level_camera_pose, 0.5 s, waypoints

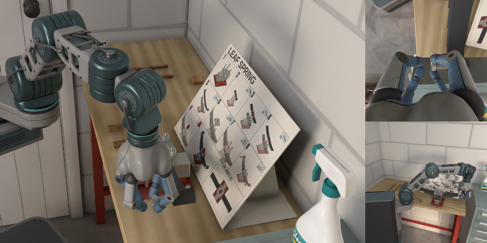R -39 765 839, 5 100 2, 88 -3 -47, 25, tips 0 -18 154, 26 0 157, 0 26 157, -16 0 152. Base. Camera 913, 3 56 83, 100 -5 0
R490691460505600502588497453025t500500500i500500500m500500500r500500500 B500500500

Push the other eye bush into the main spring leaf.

R493691461505600502588497453010i487500495m500487495
